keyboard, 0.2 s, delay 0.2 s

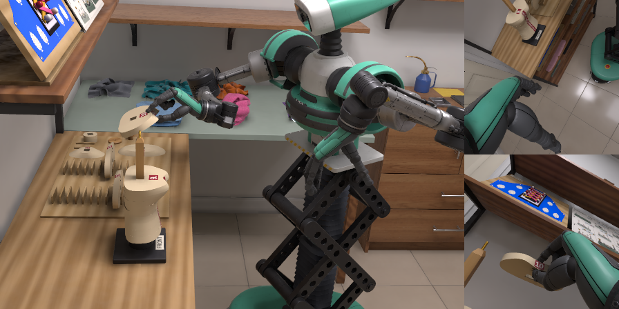R -184 556 1479, -87 38 -32, -39 -92 -4, 5, tips 15 31 124, 16 58 126, 7 45 63, -10 42 56, -22 42 51. L 264 548 1097, 33 93 -14, 86 -36 -37, 96, tips 15 12 123, 21 -106 124, 4 -106 125, -13 -107 122, -28 -104 102. Base. Camera 910, 2 41 91, 100 -6 0

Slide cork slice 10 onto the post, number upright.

R> d13 r7 s31 k1 q1 j7 x5
